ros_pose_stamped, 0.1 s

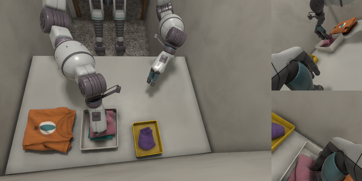R 879 -92 89, -8 -1 -100, 99 -8 -8, 2, tips 15 42 153, 30 62 154, 7 66 156. L 656 203 109, 22 -13 -97, -81 52 -26, 29, tips 22 -33 153, 30 -83 154, 6 -83 154. Base. Camera 1035 -42 822, -40 18 -90, 14 98 13
right_pose: {position: {x: 0.8789, y: -0.0924, z: 0.0892}, orientation: {x: -0.733, y: -0.679, z: 0.031, w: 0.023}}
right_gripper: {position: 0.0018}
right_thumb: {thumb_x: 0.0154, thumb_y: 0.0417, thumb_z: 0.1533}
right_index: {index_x: 0.0301, index_y: 0.0617, index_z: 0.1535}
right_middle: {middle_x: 0.0069, middle_y: 0.0662, middle_z: 0.1556}
left_pose: {position: {x: 0.6559, y: 0.2033, z: 0.1094}, orientation: {x: -0.475, y: 0.871, z: -0.112, w: 0.065}}
left_gripper: {position: 0.0293}
left_thumb: {thumb_x: 0.0216, thumb_y: -0.0333, thumb_z: 0.1532}
left_index: {index_x: 0.0297, index_y: -0.0829, index_z: 0.1544}
left_middle: {middle_x: 0.0057, middle_y: -0.0831, middle_z: 0.1544}
base: {forward: 0.0000, left: 0.0000, turn_left: 0.000}

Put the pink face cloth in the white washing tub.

right_pose: {position: {x: 0.8784, y: -0.0920, z: 0.0884}, orientation: {x: -0.733, y: -0.679, z: 0.032, w: 0.023}}
right_gripper: {position: 0.0000}
right_thumb: {thumb_x: 0.0239, thumb_y: 0.0718, thumb_z: 0.1429}
right_index: {index_x: 0.0287, index_y: 0.0479, index_z: 0.1471}
right_middle: {middle_x: 0.0067, middle_y: 0.0546, middle_z: 0.1498}
left_pose: {position: {x: 0.6562, y: 0.2034, z: 0.1096}, orientation: {x: -0.475, y: 0.871, z: -0.112, w: 0.065}}
left_thumb: {thumb_x: 0.0216, thumb_y: -0.0334, thumb_z: 0.1532}
left_index: {index_x: 0.0298, index_y: -0.0834, index_z: 0.1544}
left_middle: {middle_x: 0.0058, middle_y: -0.0838, middle_z: 0.1544}
